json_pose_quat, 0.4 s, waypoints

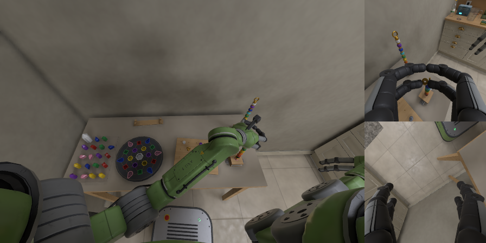R 300 -634 219, 0 0 -100, 51 86 0, 126, tips 18 -74 147, 18 74 147, -18 74 147, -18 -74 147. L 431 -272 314, 51 -68 -53, -80 -60 0, 0, tips 18 8 130, 18 -6 130, -18 -12 131, -18 13 131. Base. Camera 105 1 816, 58 4 -81, 6 -100 0
{"right": {"position": [0.300, -0.634, 0.219], "rotation": [0.001, -0.266, -0.964, 0.000], "gripper": 0.126, "thumb": [0.018, -0.074, 0.147], "index": [0.018, 0.074, 0.147], "middle": [-0.018, 0.074, 0.147], "ring": [-0.018, -0.074, 0.147]}, "left": {"position": [0.431, -0.272, 0.314], "rotation": [0.215, 0.783, -0.390, 0.433], "gripper": 0.000, "thumb": [0.018, 0.008, 0.130], "index": [0.018, -0.006, 0.130], "middle": [-0.018, -0.012, 0.131], "ring": [-0.018, 0.013, 0.131]}, "base": [0.000, 0.000, 0.000]}

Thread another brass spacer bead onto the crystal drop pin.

{"left": {"position": [0.430, -0.287, 0.312], "rotation": [0.216, 0.783, -0.391, 0.433], "thumb": [0.018, 0.007, 0.130], "index": [0.018, -0.005, 0.130], "middle": [-0.018, -0.010, 0.129], "ring": [-0.018, 0.010, 0.129]}}
